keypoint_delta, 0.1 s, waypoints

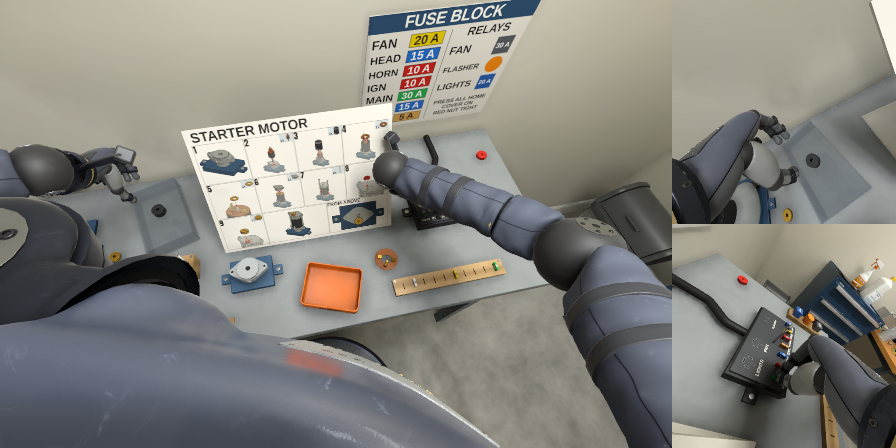R 222 655 378, 7 100 1, 99 -7 8, 0, tips 13 45 124, 17 54 126, 6 44 68, -10 41 60, -21 40 54. L -439 549 370, 0 100 0, 32 0 -95, 44, tips 15 -17 124, 23 -77 125, 6 -76 125, -10 -40 66, -21 -39 60. Base. Head 23 63. Camera 709, 0 89 46, 100 0 0

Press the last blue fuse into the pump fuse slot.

R502500499503500497503500497t503507498i502488496m500500501r500500500l500500500 L501499501502500496499501505t500500500m500501500r500500500l501500500 B500500500 E495497
